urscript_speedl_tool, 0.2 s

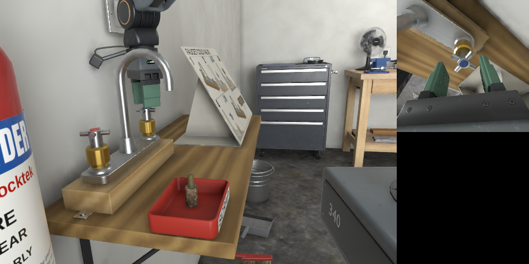R -125 94 656, 0 100 1, -50 -1 86, 54. Base. Camera 240, -1 26 97, 100 4 0

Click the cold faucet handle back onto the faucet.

speedl(in_tool([-0.108, -0.083, -0.049, -0.01, 0.00, 0.37]), a=5)
rq_move(109)
set_base([0.000, 0.000, 0.00])
